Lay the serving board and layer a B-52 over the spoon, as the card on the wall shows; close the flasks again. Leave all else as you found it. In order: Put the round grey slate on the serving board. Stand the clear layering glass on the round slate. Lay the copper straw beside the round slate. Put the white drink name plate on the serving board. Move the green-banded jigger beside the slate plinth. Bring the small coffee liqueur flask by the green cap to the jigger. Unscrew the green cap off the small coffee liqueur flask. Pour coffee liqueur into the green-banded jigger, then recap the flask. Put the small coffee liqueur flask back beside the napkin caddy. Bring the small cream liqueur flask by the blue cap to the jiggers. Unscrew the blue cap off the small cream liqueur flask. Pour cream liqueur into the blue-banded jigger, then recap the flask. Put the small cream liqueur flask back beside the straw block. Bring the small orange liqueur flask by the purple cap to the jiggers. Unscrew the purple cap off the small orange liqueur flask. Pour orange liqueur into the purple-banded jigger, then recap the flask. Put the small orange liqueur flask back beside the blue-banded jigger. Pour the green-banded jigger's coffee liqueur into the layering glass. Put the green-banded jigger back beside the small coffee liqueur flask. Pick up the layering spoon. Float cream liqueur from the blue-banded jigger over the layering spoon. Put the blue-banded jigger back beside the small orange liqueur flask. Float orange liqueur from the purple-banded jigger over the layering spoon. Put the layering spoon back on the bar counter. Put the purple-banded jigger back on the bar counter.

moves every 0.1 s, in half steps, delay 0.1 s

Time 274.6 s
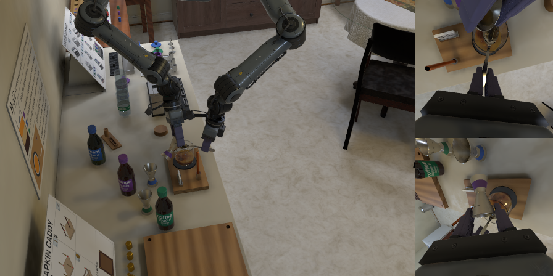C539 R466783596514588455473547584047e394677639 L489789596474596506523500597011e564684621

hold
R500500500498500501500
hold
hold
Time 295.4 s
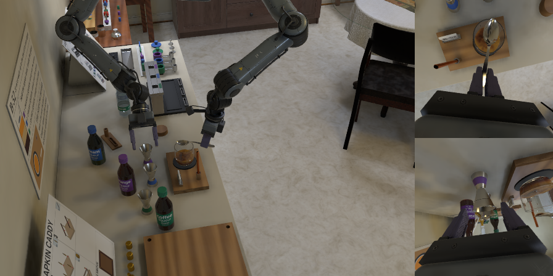C539 R432788604514567427598500519074e358704683 L488781597474596504519501598011e567681621

R497474518 L472484543501468502500
R499488510 L473492547501464502500
L473494545500464500500
L475498543500464500500
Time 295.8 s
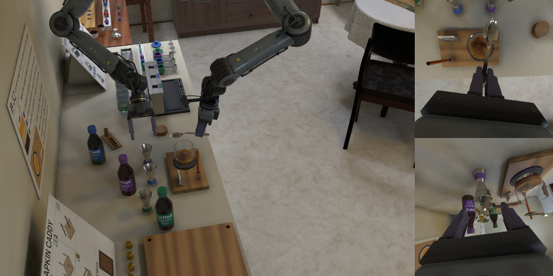C539 R432783608514567427598500519074e355702684 L482777607473596498494500600011e568684624

L478500544501464502500
L480502543501464502500
L480504540498464501500
L483506541498464501500
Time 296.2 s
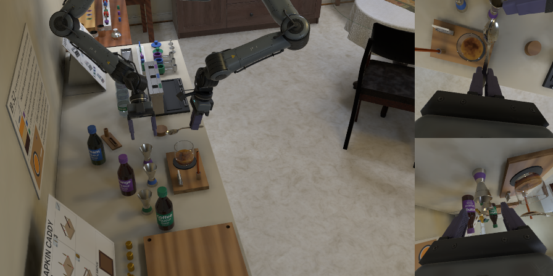C539 R432783608514567427598500519074e355702684 L477777616474596491466500594011e567689626

L487508541500464500500
L489512540500464500500
L490514537498464501500
L491514539498464501500
